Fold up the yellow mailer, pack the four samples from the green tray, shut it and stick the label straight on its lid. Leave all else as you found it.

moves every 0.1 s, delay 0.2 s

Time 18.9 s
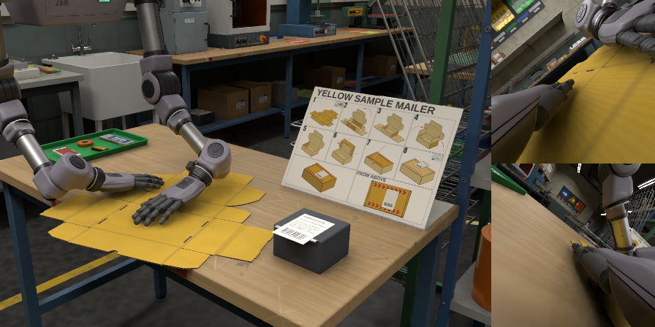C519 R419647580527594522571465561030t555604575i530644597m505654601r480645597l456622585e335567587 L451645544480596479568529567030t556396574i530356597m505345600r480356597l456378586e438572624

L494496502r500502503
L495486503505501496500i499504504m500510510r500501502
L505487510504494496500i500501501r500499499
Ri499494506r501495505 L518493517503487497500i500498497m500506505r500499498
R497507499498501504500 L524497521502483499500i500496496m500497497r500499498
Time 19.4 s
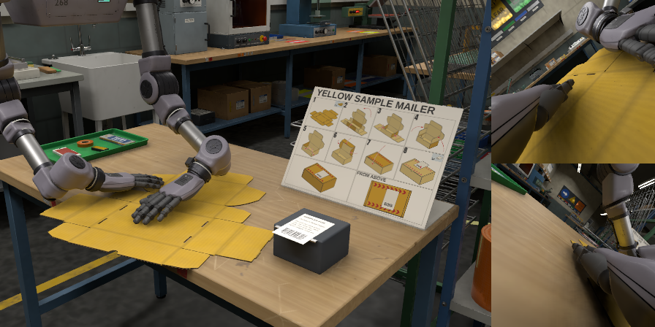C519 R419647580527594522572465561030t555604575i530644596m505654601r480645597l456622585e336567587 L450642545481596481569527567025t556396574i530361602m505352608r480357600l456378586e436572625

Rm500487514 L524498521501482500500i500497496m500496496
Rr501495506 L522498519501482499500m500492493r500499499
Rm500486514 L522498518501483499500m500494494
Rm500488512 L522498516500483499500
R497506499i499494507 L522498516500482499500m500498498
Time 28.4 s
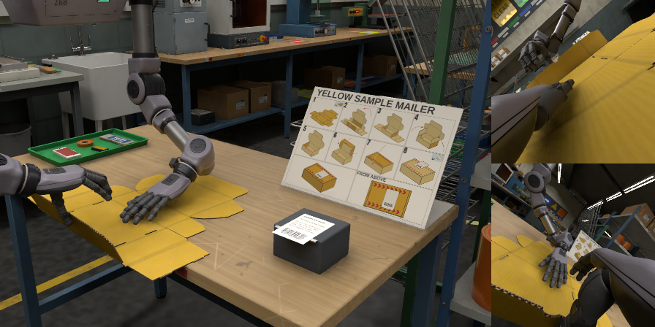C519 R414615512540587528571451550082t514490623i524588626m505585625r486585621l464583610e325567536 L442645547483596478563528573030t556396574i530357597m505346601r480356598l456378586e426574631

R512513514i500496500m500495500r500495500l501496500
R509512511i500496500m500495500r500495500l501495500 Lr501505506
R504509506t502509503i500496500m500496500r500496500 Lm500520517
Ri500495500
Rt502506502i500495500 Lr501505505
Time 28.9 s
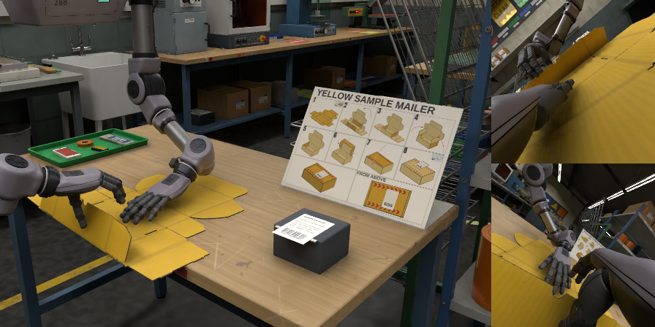C519 R420619518540587528572451550079t513486622i524581626m505578625r486578621l465579609e330569541 L442645547483596478563528573030t556396574i530357597m505346601r480356598l456378586e426573631

R499501501499500502500t502514503i500496499m500498499 Lm500520518r501506506
R495495497496500507500t502527504i499491499m500494499
R489493490493500511500t502537502i499487497m500492498r500496500l501495500 Lr501505505
R484494484491500513500t502527502i499492499m500495499r500495500 Lm500521518
R484504485490500514500t501512499i500498499m500497499r501494500l501494500
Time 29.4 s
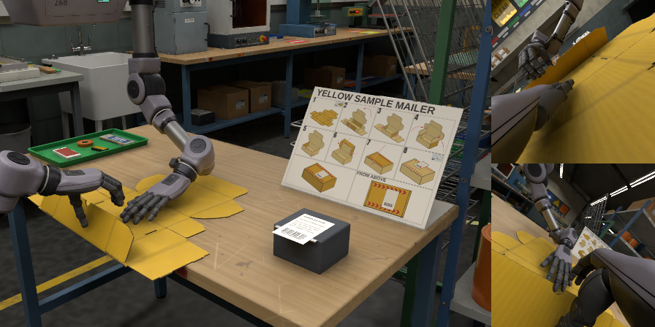C519 R418619517536590525574457552065t514494625i523574625m505574625r487576621l466576609e328569540 L442645547483596478563528573030t556396574i530357597m505346601r480356598l456378586e426574631

R488519494489500515500t501497499i500502501m500499501r501494500l501494500 Lm500521519
R493529502488500517500t500506498i500505502m500502502r500499500l500499500
R498533505487500519500t500505498i501507502m500506502r500505500l499505500 Lm500521519
R501524504490500514500t500505498i501507501m500507501r499507500l498507500 L500503505m500522519
R501512503495500507500 L501487505
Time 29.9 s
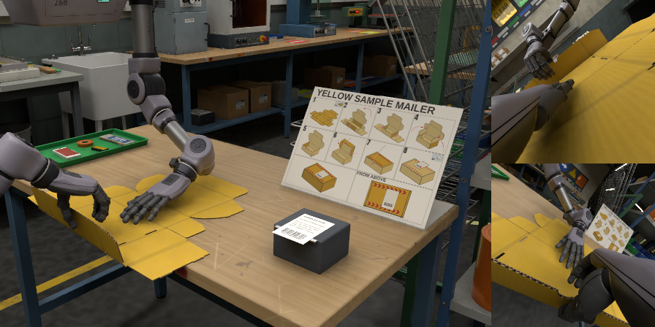C519 R410627511506600504582493557036t515518625i522569625m505569625r487569621l467569609e328568538 L442645547483596478563527573030t556396574i530357597m505346601r480356598l456378586e426574631

R499506502501500500500 L506473514508497495500r500503503
R498509501507500495500t500499500i500502500 L516467532506494495500i500500501m500518513r500498498
R498511500510500492500 L523469546504492495500i501494494r500496496
R498511500510500491500t500499500m500501500 L527475551502491495500i501493493m500490493r500496496
R498508500508500493500t500499500i500503500 L529481552501491495500i501495494m500483487
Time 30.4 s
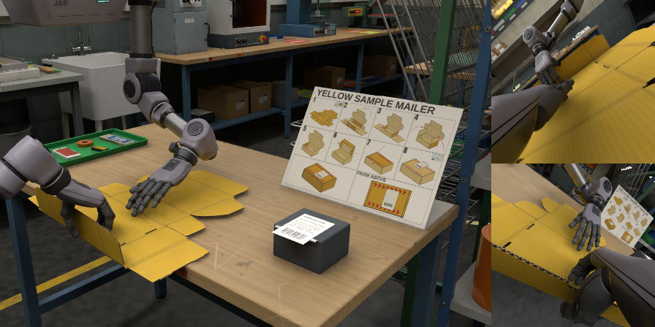C519 R410632511501600504582497557039t515520624i523574625m505575625r487575621l466575609e330569538 L447633556490598484560519578015t556396574i529363604m505368620r480359601l456378586e422574644

L530484554501491496500m500483487
R500503501i500503501m500501500 L530486554501491496500i500499498m500490491r500499499
Rt500500501i500503501 L530486555501491496500i500499499m500493493
L530486554501491496500
L531487554501491495500
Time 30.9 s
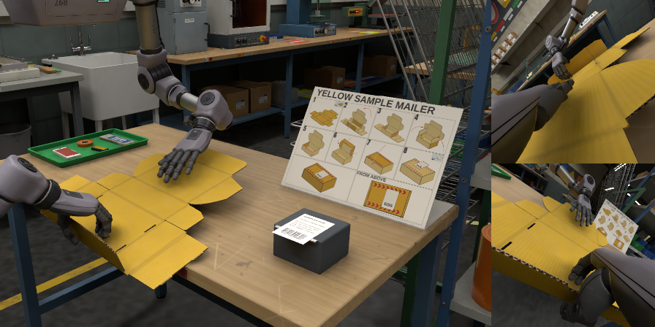C519 R410634511509599513581485556042t515518624i523574625m505575625r487575621l466575609e330568536 L463624583500599484547514587027t556396574i530357597m505350606r480355598l456378586e431567675

R500503502 L532491553500491495500
Ri500503500m500499500 L532496553500491496500
L532501552500490496500
L532505551500491495500
Ri500504501 L527517544501491495500
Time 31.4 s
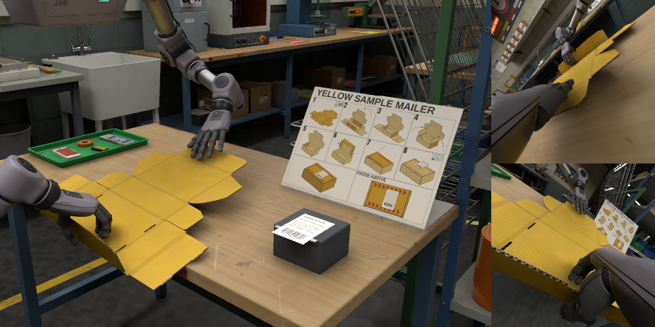C519 R410634511510599513581485556042t515518625i523574625m505576625r487575621l466575609e330568537 L479619608509598485535511593029t556396574i530357597m505347602r480355597l456378586e442551698

Rt501501500 L518533533501491495500
L508534521501492496500
L502518509
Rt500501500i500504500
hold
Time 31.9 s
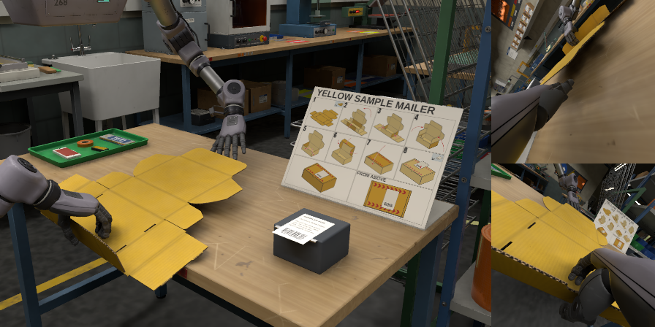C519 R410634511509599513581485556042t515518625i523575626m505575625r487575621l466575609e330568537 L491631628518598488520509598029t556396574i530357597m505347602r480355597l456378586e441545704

L499500500500500500500
L500508498
L500522493
L495524484
Ri500504501 L486514475500501500500
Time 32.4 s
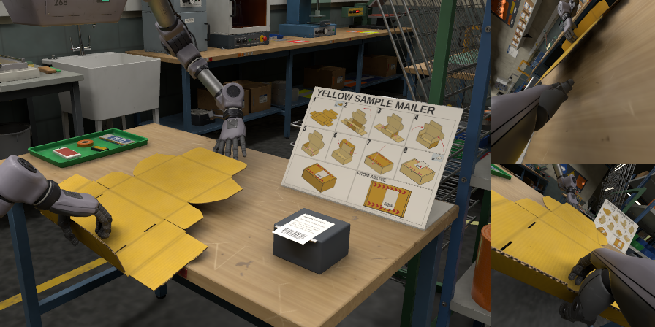C519 R410634511509599513581485556042t515518625i523575625m505575625r487575621l466575609e330568537 L491633628519597488520508598029t556396574i530357597m505347602r480355597l456378586e441546703

L481505471
L479501471
R501499502497500502500 L485499479499500501500
R502495503493500505500t500501499 L496499493498501502500
R503492505491501508500 L504499503497501503500
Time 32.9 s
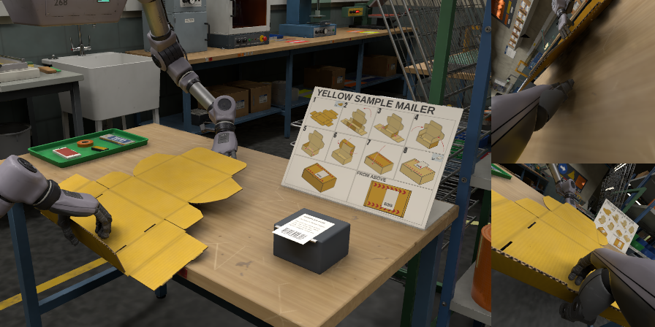C519 R410634511509599512581485556042t515518625i523575625m505575625r487575621l466575609e330568537 L482640614519597488520508598029t556396574i530357597m505347602r480355597l456378586e432557692

R504491505490501510500 L507500507497501503500
R508493509492501508500 L506500507497500502500
R516496516i500499500 L506500506497500502500
R522499523499500501500t500500501i500497500 L507500506497500503500
R524500524 L507499505497501502500
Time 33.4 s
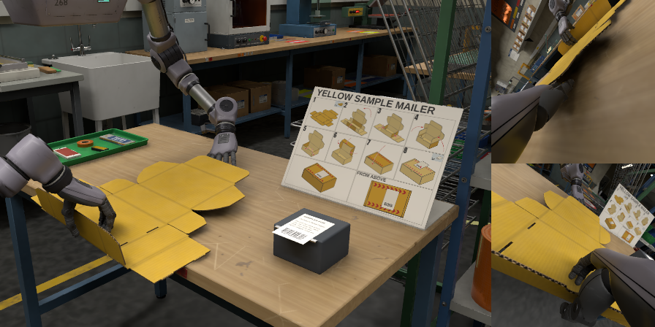C519 R411630513496600498583504556043t515519624i523578626m505575625r487575621l466575609e330569540 L484639615515597483521514597029t556396574i530357597m505347602r480355597l456378586e434557692

R522500522i500499500 L506500505497501502500
R519501519 L506500506498500503500
R511504513502500497500t501500500i500505500m500504500r500503500l499504500 L506500506498500503500
R503508505505500492500t501499500i501507500m500505500r500504500 L506499506497500502500
R496512499507500490500i501507499m500504500l499504500 L505500505497501502500
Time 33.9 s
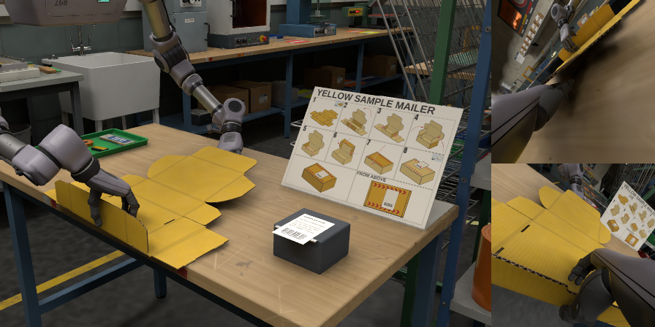C519 R422630524495600497582506556043t514516625i523574626m505575625r487575621l466575609e340573550 L487639617510597478521520596029t556396574i530357597m505347602r480355597l456378586e437557691

R494513498508500489500t500499500r500502500 L505500505498501502500
R495513498506500491500i500505500 L505500505498500502500
hold
Rm500500502 L501500501
hold
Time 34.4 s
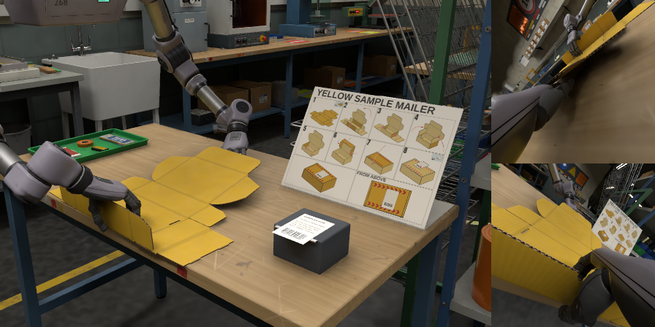C519 R423632524513599509581484556050t515515625i523580624m505579624r486579621l465580609e337572548 L490639620505596473521526594029t556396574i530357597m505347602r480355597l456378586e440557691

Rt500499499i500502501 Lm500500499
hold
Rm500499502
Ri500501501m500499502 L499500502m500500501
Lm500499500
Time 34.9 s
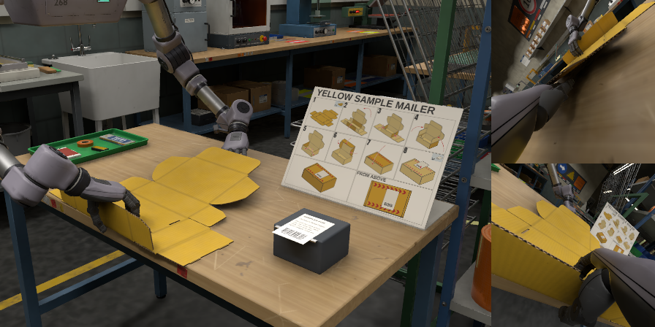C519 R423632524515598510581482556051t515514624i524580625m505580624r486579621l465580609e336572548 L490639620505596472520526594029t556396574i530357597m505347602r480355597l456378586e440557690

Rm500499502 Lm500500501
Rm500499502
Rt500501501 Lm500501500
Ri500501500 L499497501m500499499
L494484499500500501500m500500499
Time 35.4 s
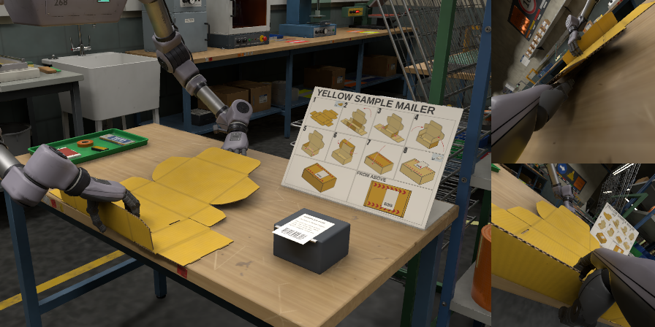C519 R423632524515598510581482556051t515513624i523580626m505579625r486579621l465580609e336572548 L490639620505596472520526594029t556396574i530357597m505346602r480355597l456378586e440557691

L489470497500500502500
Rt500501500 L486464493500499503500
L484464489500499503500
L484466483500499503500
L484470478499499503500m500500501
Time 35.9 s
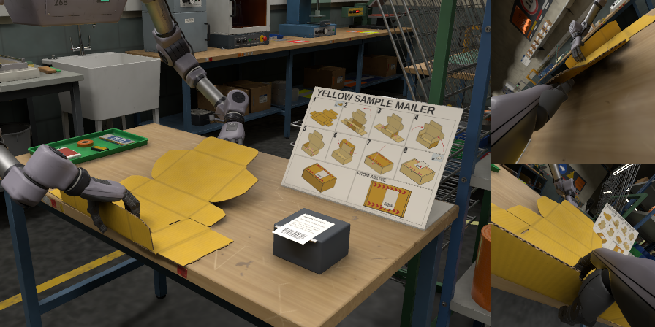C519 R423632524515598510581482556050t515514625i523579626m505579625r486579621l465580609e336572548 L485629618503596473519526595029t556396574i530357597m505347602r480355597l456378586e439551698

L482477474499499503500m500499500
L479483470500500503500i500499498
Ri500501500 L477489468500500503500
L476494466500499503500i500498497m500499498
Rm500501503 L475502467503499502500
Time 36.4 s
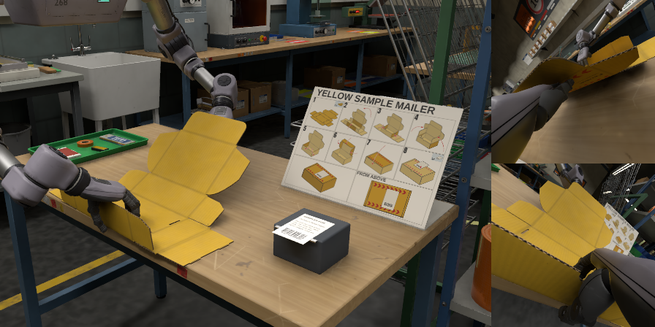C519 R423632524515598510581482556050t515514625i523579626m505579625r486579621l465580609e336572548 L475615606499596473516526595029t556396574i530358599m505346602r480355597l456378586e438549701

L473510467506500500500i500497497
Ri500501500 L473517469508501499500m500499498
L474521471508501499500m500499498
Ri500499500 L476524474508500499500m500498497
L477524474508500499500
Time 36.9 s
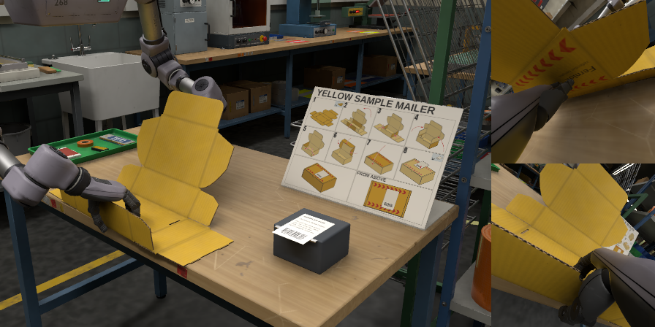C519 R423632525515598510581482556050t515514625i523580626m505578625r486579621l465580609e336572548 L462618589498598481515519597028t556396574i530357597m505348604r480355597l456378586e425562685

L478514476505501500500i500498497m500497496
Rt500501499m500503502 L479503477
L480502480i500498497
L482505483i500498499
L486506487i500498499
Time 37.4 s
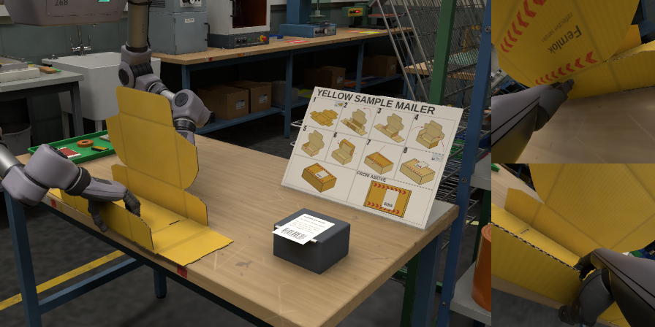C519 R423632525515598510581482556049t515515624i523579626m505578625r486579621l465580609e336572548 L450627576499600491515509599028t556396574i530358597m505349605r480355597l456378586e410569666

L489506490i500498498
Rt500499501m500503503 L493506494i500497497
L495505496i500498497
L497503498i500498497m500497497
Ri500499499 L498502500i500500499m500497496
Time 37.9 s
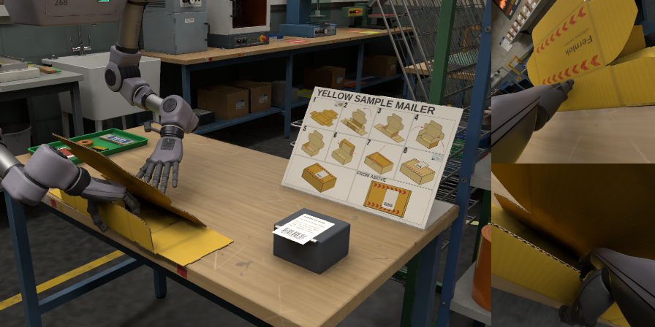C519 R423632524515598510581482556050t515515624i523580626m505579625r486579621l465580609e336572548 L443629569498600491515509598029t556396574i530356596m505349605r480355597l456378586e402569658

hold
Rm500504503 L500501501i500500499m500498496
L505497507i500499498m500498496
R498508500i500499501m500500502r500498500l500499500 L511493513i500500499m500498497
R501505497501496506500i500496501m500495501r500495500l501495500 L518493520i500499497m500499500
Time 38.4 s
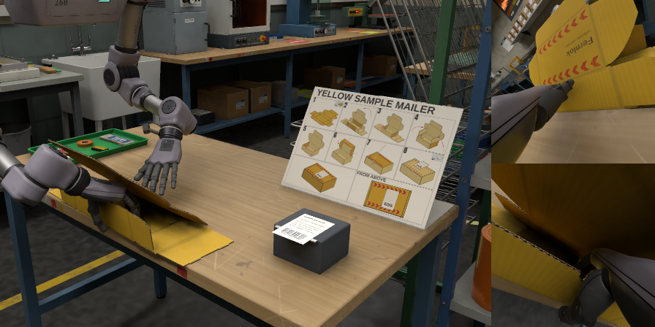C519 R423632524515598510581482556050t515514625i523579625m505579625r486579621l465580609e336572548 L443630569498600490514510598029t556396574i530356596m505347603r480355597l456378586e402569658

R504501493503492510500m500495500 L519496521i500499498m500501502
R506498491503491512500i500496500 L513498513i500498496
R506495489503491512500t500508499m500499499r500497500l501497500 Li500498495
R505492489504490511500i500498499
R506490490505491510500t500509499i500497499m500499500r500496500l501496500 Li500497494
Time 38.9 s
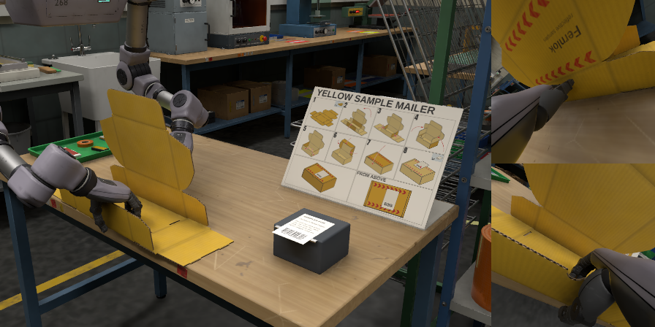C519 R425631522502599515576489564046t515514625i523574626m505576625r487575621l466575609e346572540 L450627577499600491515509598029t556396574i530358599m505347602r480355597l456378586e411569667

R504492492506494511500t500506499i500496499m500498500r500497500 Li500497494
R501495495506497510500t501506499i500497500m500497500r500497500l501497500 Li500498497
R500498497504499506500t501506499i500497500m500497500r500498500l501498500 Li500499499
Rt501507499i500496500m500497500r500498500l501498500
Rt501508499i500496500m500497500r500498500l500498500 Li500500501
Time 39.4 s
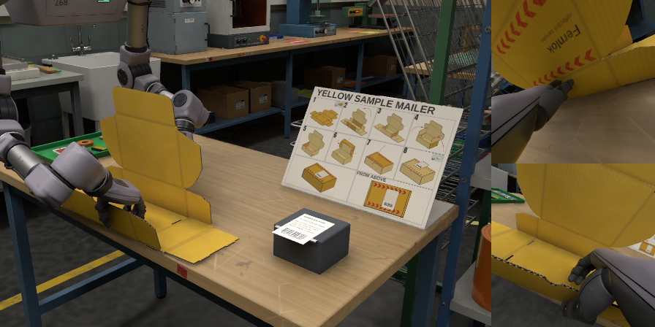C519 R426627518484596523570494572035t515523623i523570624m505575625r487570621l467571609e357570533 L450627577499600491515509598030t556396574i531355592m505347602r480355597l456378586e410569667

Rt501509499i500495500m500497500r500497500l501497500 L500500500
R500500500t501510498i500495499m500496499r500497500 Li500500501
R500499499501500501500t501511498i500495499m500496500r500496500l501497500 Li500500501
R500497497504499507500t501511498i500495499m500495500l501497500 Li500500501
R501495494508499513500t501510497i500495499r500497500l501497500 L500500499
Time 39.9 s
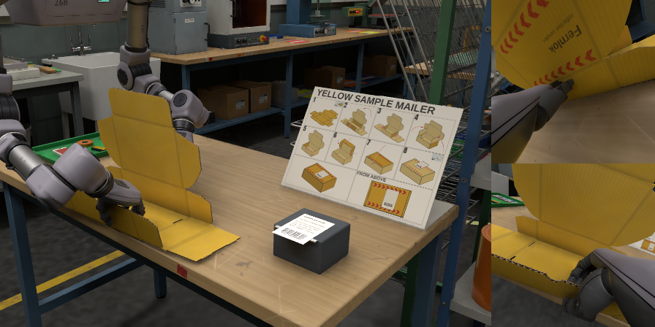C519 R425627518482595524570495571023t515529623i522564624m505570625r487566621l468567609e358570532 L450627577498600491515509598030t556396574i530356594m505347602r480355597l456378586e410569667

R502494493509499515500t501510497i500495499m500495499r500497500l501496500 Li500499499
R501495494508499513500t500489503i501507502m500501501r500504500l499503500 L501501499i500500501
R500498498505499508500t500486504 L500501500i500501501
R500499500t500484504
R500500500t500491501r500501500
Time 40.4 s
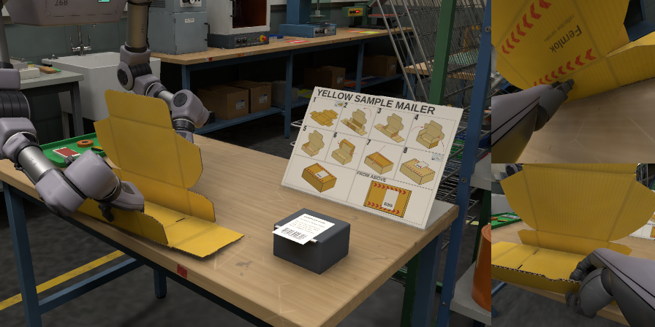C519 R425624516463585536569499572015t515533623i522561624m505565625r488564621l468565610e369566524 L450627576499600491515509598030t556396574i530355595m505347602r480355597l456378586e411569666

Rt500503500i500498500m500498500r500498500l501497500
Rt500507499i500495500m500495500r500495500l501495500 Li500501501
Rt500506499m500495500l501495500
Rt500503499i500495500m500494500r500495500l501495500 Li500501501
Ri500495500m500494500r500495500l501494500 Li500501501
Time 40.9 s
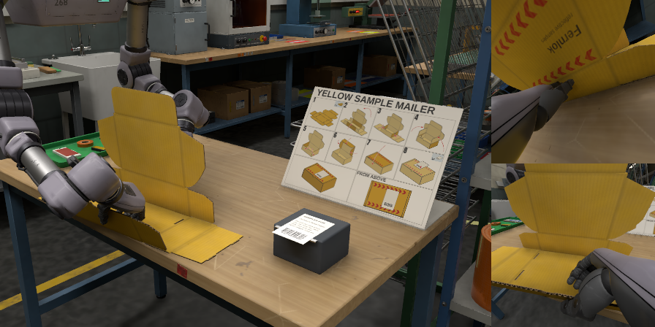C519 R425624516461585537569500573025t515525625i522564625m505565626r488565621l468565610e369565524 L450627577498600491515509598029t556396574i530357597m505347602r480355597l456378586e411569666

Ri500495500m500494500r500495500l501494500
Ri499495500m500494500r500495500l501494500 Li500500501
Ri499495500m500494500r500495500l501494500
Ri499494500m500495500r500495500 Li500499500
Rt501506499i500498499m500499499r501494500l501496500 Li500498497
